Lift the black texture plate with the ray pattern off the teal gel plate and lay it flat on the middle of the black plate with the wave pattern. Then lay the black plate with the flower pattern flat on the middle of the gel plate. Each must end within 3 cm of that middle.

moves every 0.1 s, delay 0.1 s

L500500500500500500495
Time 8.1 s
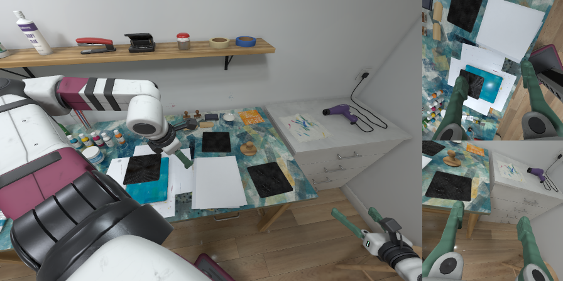C547 R620633296505546589599489500100e587613195 L475602330514594531565515426100e409540310

L500505502497499498500
L499512504493496496485
L496522509490493493500
L492530514487489489474
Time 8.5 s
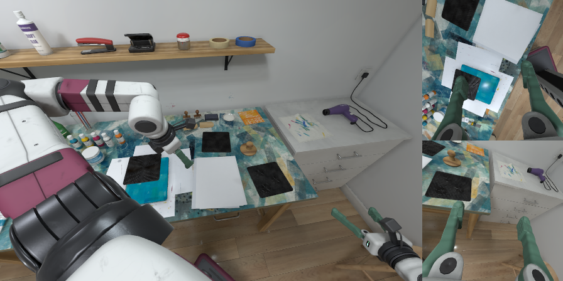C547 R620633296505545589599489500100e587613196 L474606332517595525569506428098e408540310

L486534517486486487500
L480535519488483486476
L473534519491481487500
L467531518493480488484
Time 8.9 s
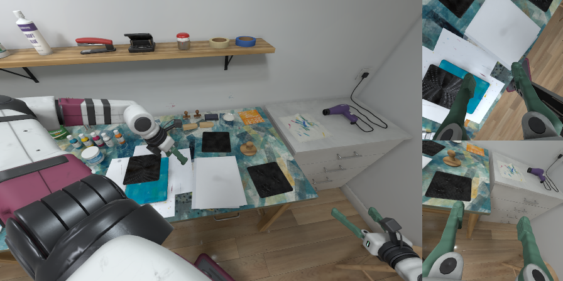C547 R620633296505546589599489500100e587613195 L467621339532594512582479447065e403545304

L463528516496479489500
L460525514498478490485
L457522512499477490500
L455520510499477491486
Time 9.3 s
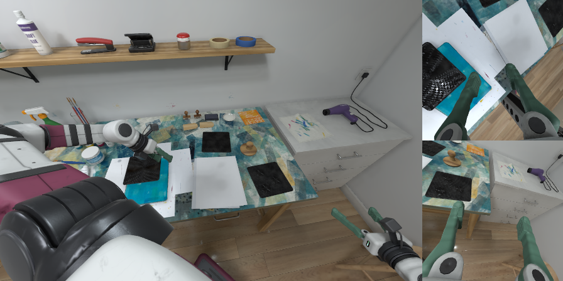C547 R620633296505545589599489500100e587613195 L450633346543588518589461477045e397554295

L455518506500477491500
L456516503501477491488
L456514500501477491500
L458512497501477490493
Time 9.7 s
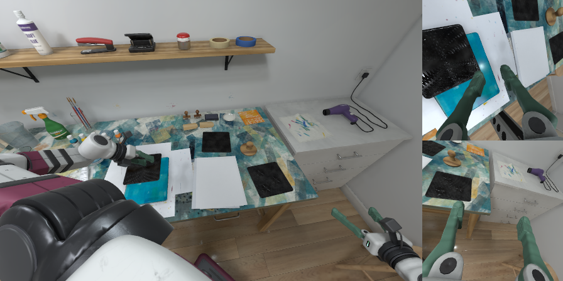C547 R620633296505545589599489500100e587613195 L429641348546582534585448508028e393561282

L462510495502478489500
L465510494502478489500
L467510492503478489500
L469509490504479488500
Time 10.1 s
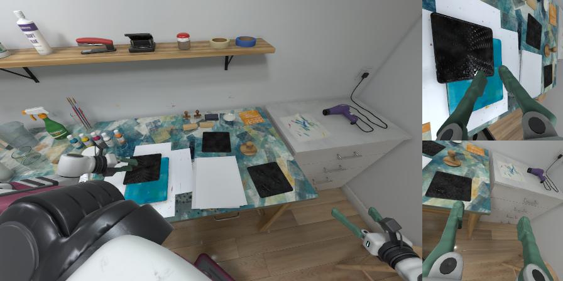C547 R620633296505545589599489500100e587613196 L412646345545573551568435534024e392568270

L472509488504479488500
L474509488505479488500
L477509487506480487500
L479510487506480487500
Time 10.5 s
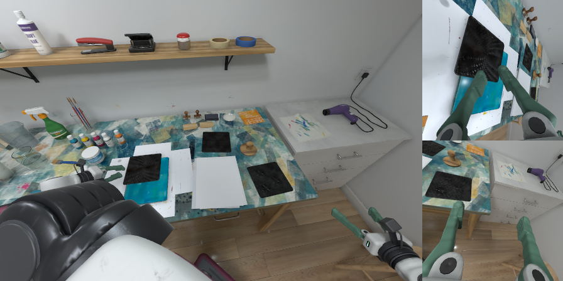C547 R620633296505546589599489500100e587613196 L399650340538561570541422546024e393575259

L483509489505482489500
L488507491504486492500
L493504494502492495500
hold
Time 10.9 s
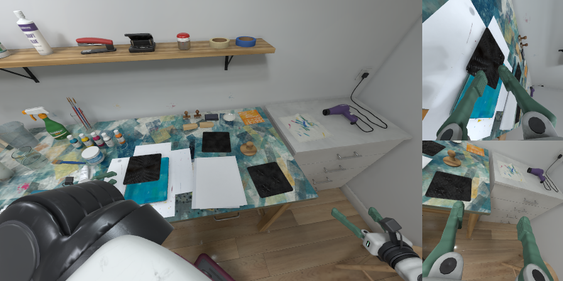C547 R620633296505545589599489500100e587613196 L392653335528550582517414547024e397582251

L500500500500499500500
hold
hold
hold
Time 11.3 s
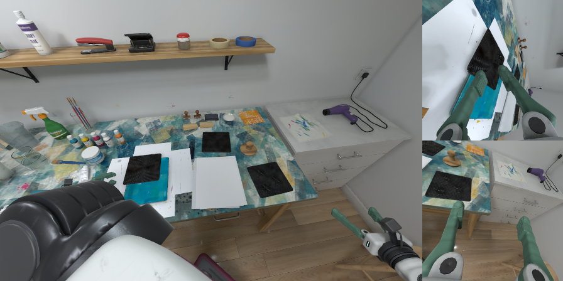C547 R620633296505546589599489500100e587613195 L392653334527550582516413547024e397582250

R500503500 L500503500
R500509500e500509500 L500510500e501510500
R500517500e500518500 L500518500e500518500
R500523500e499522500 L500523501e501524501
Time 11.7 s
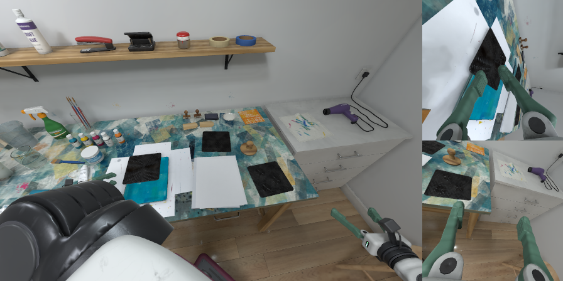C547 R620633296505546589599489500100e587612196 L392654334527550582516413547024e397582250

R500525500e498522501 L500524501e503526501
R500522500e499520501 L500522500e501523500
R500517500e501519500 L500517499e499517500
R500510500e504515498 L500510499e496509499
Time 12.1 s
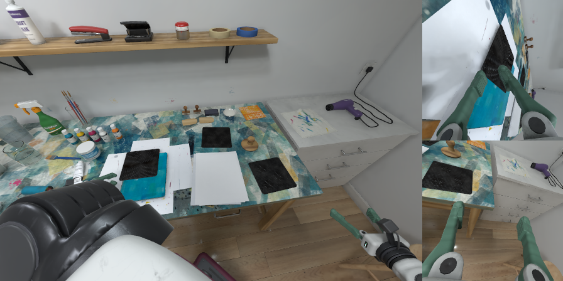C547 R620635296505545589599489500100e586613196 L392655334527550582516413547024e398583251

L500503500
hold
hold
hold
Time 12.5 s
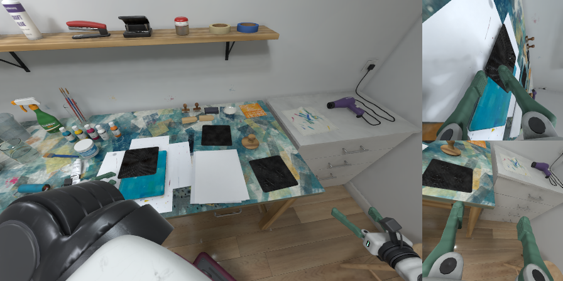C547 R620633296505545589599489500100e587613195 L392653334527550582516413547024e397582250

hold
L500501500
L500504500
L500505501
L500505501
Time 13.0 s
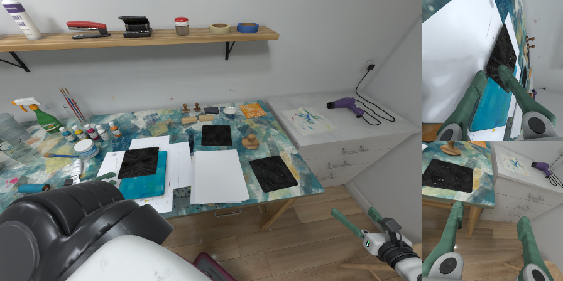C547 R620633296505545589599489500100e587613196 L392654334527550582516413547024e397583251

L500506501
L500506500
L500505500
L500505500
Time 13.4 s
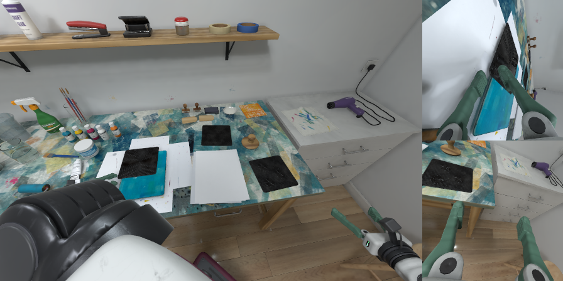C547 R620633296505546589599489500100e587613195 L392657335528550582516413547024e399586251

L500500500
hold
hold
hold
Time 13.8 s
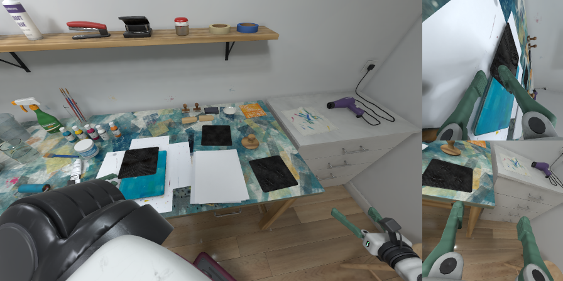C547 R620633296505545589599489500100e587613196 L392657335527550582516413547023e399586251

hold
hold
L499500502500501500500
L499499504
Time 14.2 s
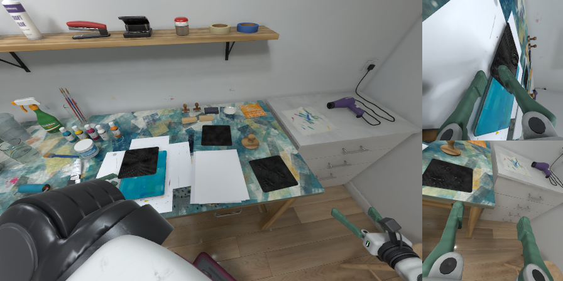C547 R620633296505545589599489500100e587613196 L392657335527550582516413547024e399586251

L499499508
L498500511
L498500511
L498500510
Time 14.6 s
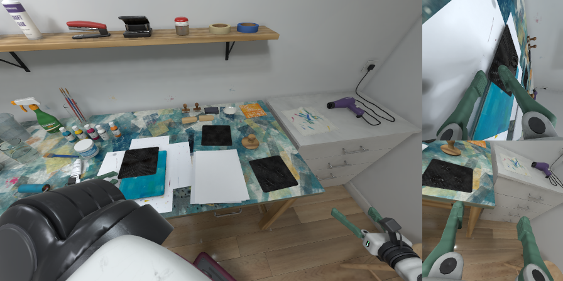C547 R620633296505545589599489500100e587613196 L391657338528550582516413547024e399587254

L499500510
L499500508
hold
hold
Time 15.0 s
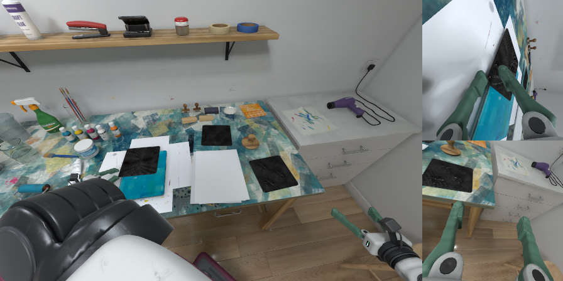C547 R620633296505546589599489500100e587613196 L390657342528550582516413547024e400589258

hold
L500500500500500500476
hold
hold
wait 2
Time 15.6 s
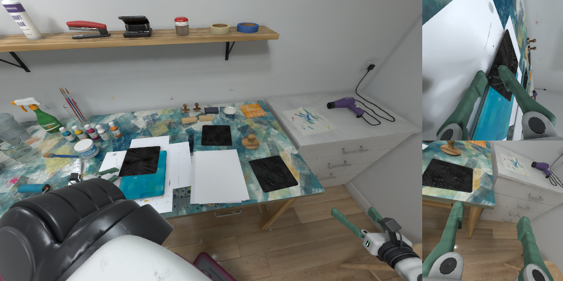C547 R620633296505545589599489500100e587613195 L390657342528550582516413547024e400589258

hold
hold
hold
hold
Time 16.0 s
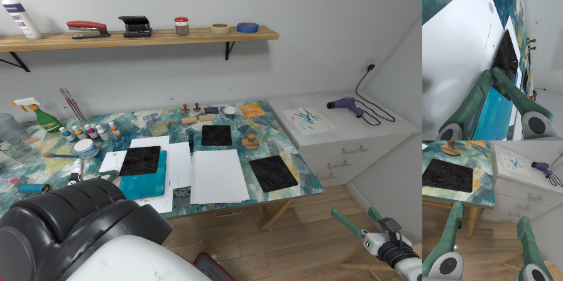C547 R620633296505545589599489500100e587613196 L390657342528550582516413547000e400589258

hold
L499496497
L498493493500501500524
L501493492500502500500
